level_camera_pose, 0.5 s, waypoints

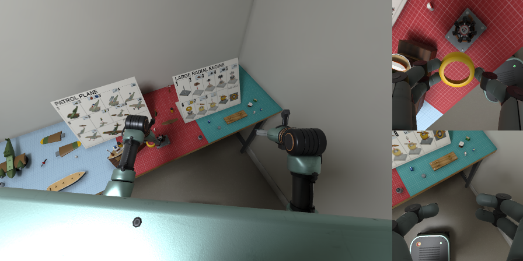R 296 545 318, 10 80 60, 99 -8 -6, 48, tips 0 -34 129, 12 32 130, -12 31 131. L -235 742 368, -4 99 16, 90 11 -42, 47, tips 0 32 145, 12 -32 146, -12 -31 146. Base. Camera 863, 0 86 51, 100 0 0
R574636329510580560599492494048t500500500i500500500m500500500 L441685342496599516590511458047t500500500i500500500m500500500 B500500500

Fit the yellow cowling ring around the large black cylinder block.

L449687354499600502599501488032t500490498i500508498m500509498
